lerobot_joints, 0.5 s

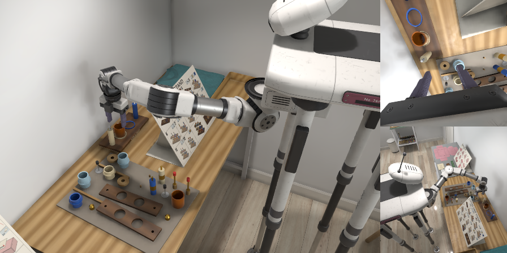R joints -37 111 109 84 67 74 61, 821 -22 195, 0 0 -100, -98 20 0, 62. Torso joints 685. Base. Camera 217 1004 1126, 20 -74 -64, -96 -28 1
{"j1.pos": -37.3, "j2.pos": 110.6, "j3.pos": 109.0, "j4.pos": 84.1, "j5.pos": 66.6, "j6.pos": 74.3, "j7.pos": 61.5, "grip.pos": 57, "t1.pos": 684.9, "forward.pos": 0.0, "left.pos": 0.0, "turn_left.pos": 0.0}

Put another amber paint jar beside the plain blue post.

{"j1.pos": -58.4, "j2.pos": 109.5, "j3.pos": 102.8, "j4.pos": 103.9, "j5.pos": 73.0, "j6.pos": 73.7, "j7.pos": 60.3, "grip.pos": 60, "t1.pos": 684.4, "forward.pos": 0.0, "left.pos": 0.0, "turn_left.pos": 0.0}
